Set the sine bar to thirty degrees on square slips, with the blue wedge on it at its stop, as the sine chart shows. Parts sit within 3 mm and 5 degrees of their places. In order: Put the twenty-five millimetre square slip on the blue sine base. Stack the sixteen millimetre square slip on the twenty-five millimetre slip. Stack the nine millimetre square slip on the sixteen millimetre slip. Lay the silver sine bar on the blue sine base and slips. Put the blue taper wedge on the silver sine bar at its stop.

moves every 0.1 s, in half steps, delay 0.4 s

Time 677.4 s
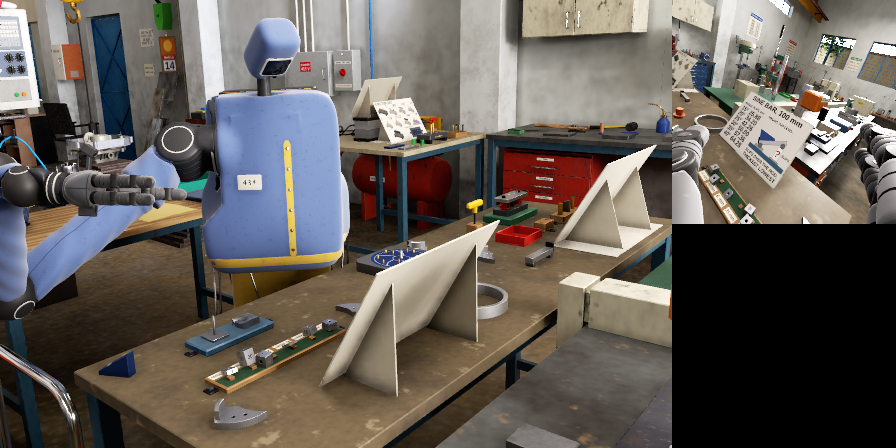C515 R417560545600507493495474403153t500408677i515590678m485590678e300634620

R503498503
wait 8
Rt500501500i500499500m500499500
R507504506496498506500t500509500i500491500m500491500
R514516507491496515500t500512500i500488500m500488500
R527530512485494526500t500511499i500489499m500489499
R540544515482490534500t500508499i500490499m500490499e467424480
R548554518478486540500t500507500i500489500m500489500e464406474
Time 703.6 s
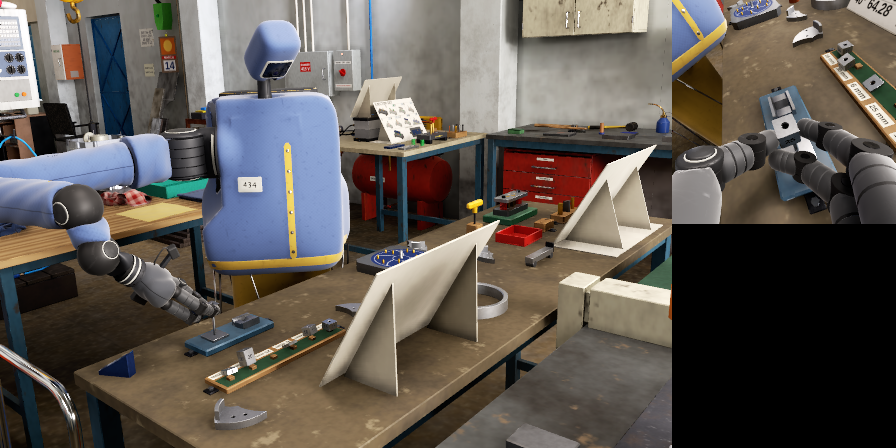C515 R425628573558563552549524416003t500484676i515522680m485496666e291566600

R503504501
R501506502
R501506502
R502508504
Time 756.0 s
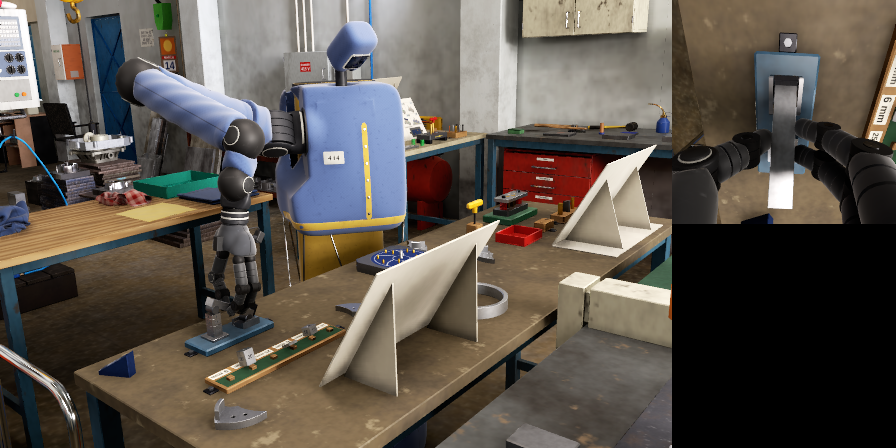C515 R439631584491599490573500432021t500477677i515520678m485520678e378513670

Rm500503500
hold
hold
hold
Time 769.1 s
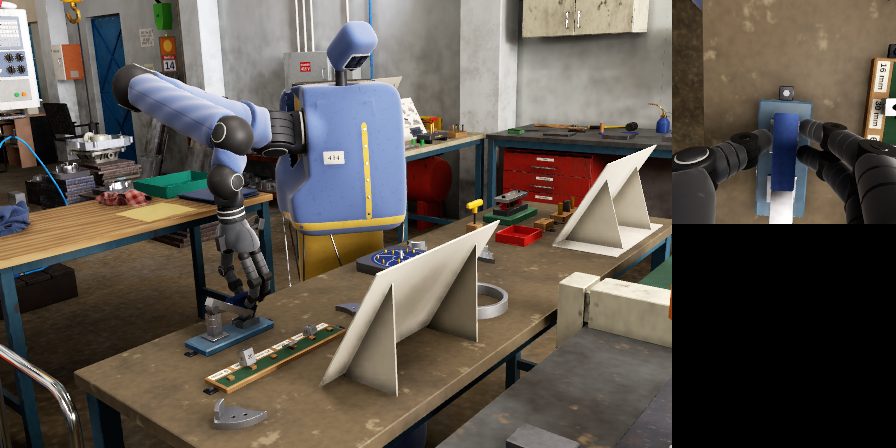C515 R446629593509599509574500433027t500476676i515525677m485525678e376517671

hold
Rt500499500
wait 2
R501482502t500492500i500508501m500507500
R499464503t500484500i500516501m500516500
R495438504497500497500t500478500i500523500m500523500
R487426510492502492500e465476535
R477438521485502485500e428486560
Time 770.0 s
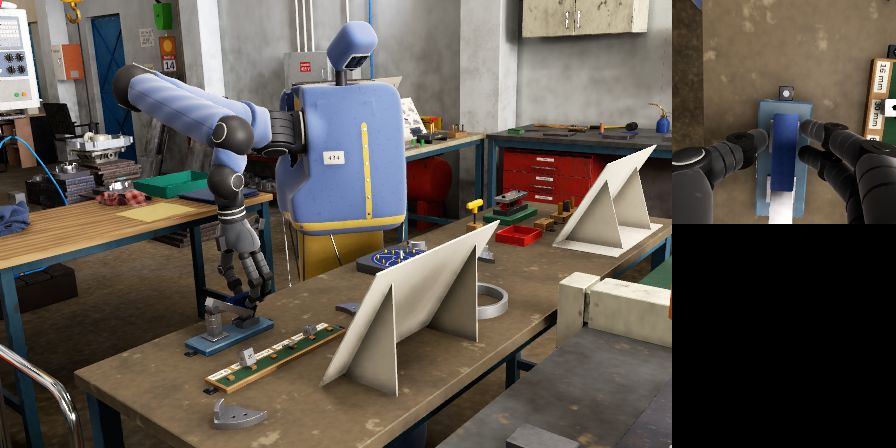C515 R446629593509599509574500433033t500471676i515527678m485527678e376517671

R471456533480502478500i500504500e395512579
R467470539478502475500m500501500
R467474539477502473500
R469478538477502473500
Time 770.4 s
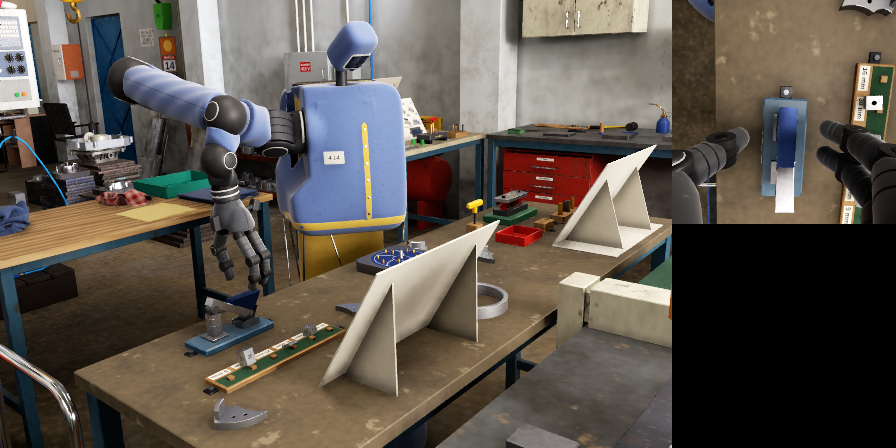C515 R444616594513599505573494432076t500450677i515548678m485549678e371512675

R469476538476502471500
R470474540474502472500
R468476541474502472500
R471478537477502473500
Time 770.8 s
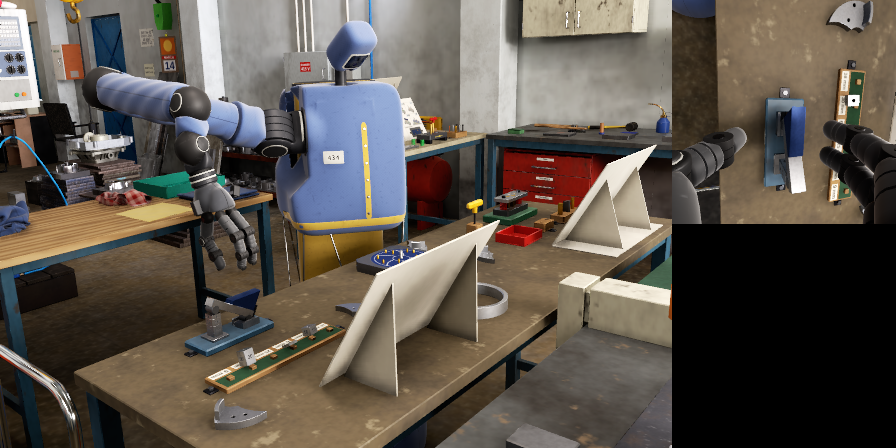C515 R437611601530595489569470434080t500448676i515550678m485550678e348518694

R478484529482502479500
R487488519487502486500
hold
hold
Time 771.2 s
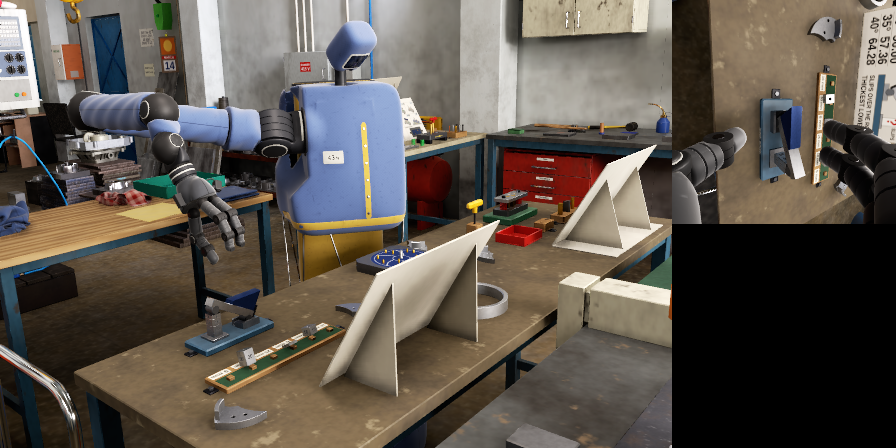C515 R431606608547583471560446441080t500448677i515551678m485551678e327534717

hold
hold
hold
hold
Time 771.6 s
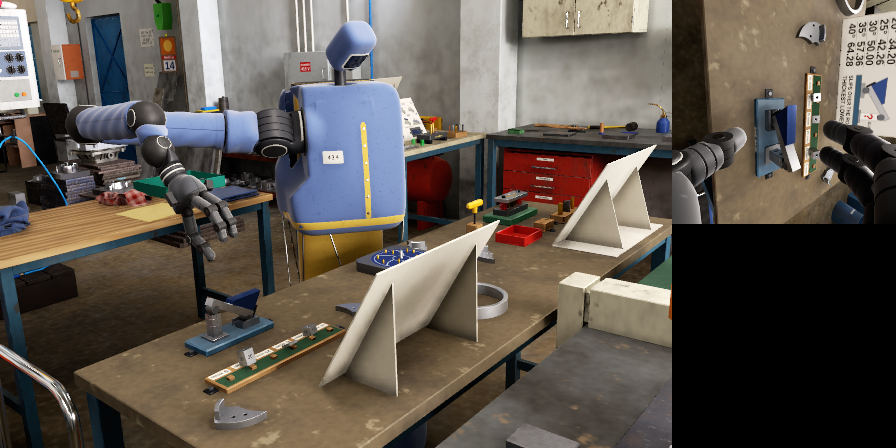C515 R428604611553577465555437445080t500448676i515551678m485551678e319544729

hold
hold
hold
hold
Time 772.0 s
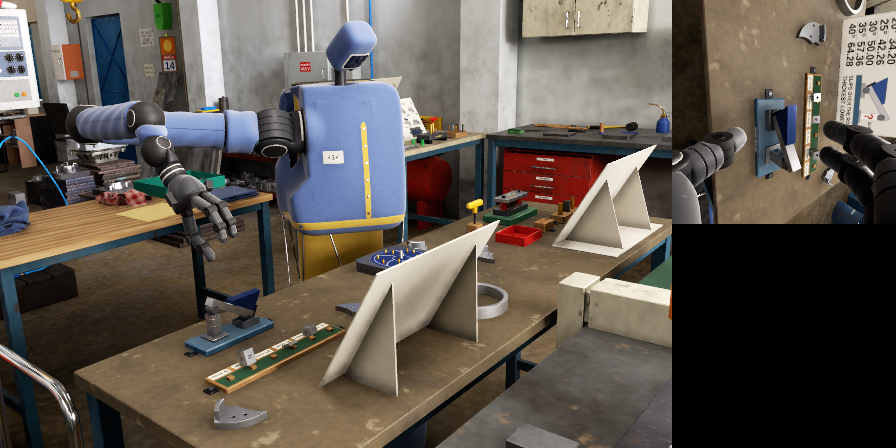C515 R428604611554577465554437445080t500448676i515551678m485551678e319544729

hold
hold
hold
hold
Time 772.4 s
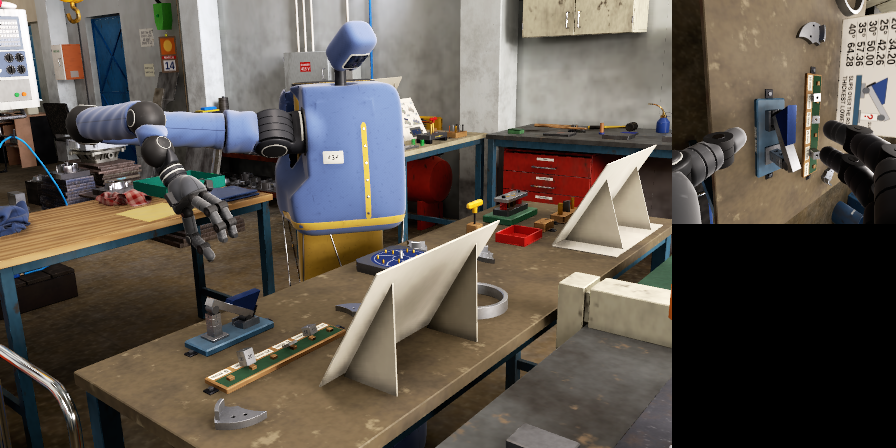C515 R428604611554577465555437445080t500448676i515551678m485551678e319544729

hold
hold
hold
hold
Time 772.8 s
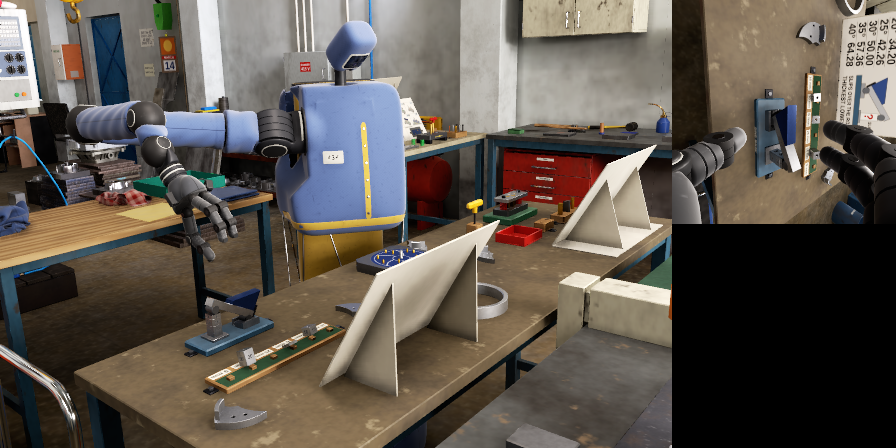C515 R428604611554577465555437445080t500448677i515551678m485551678e319544729

done
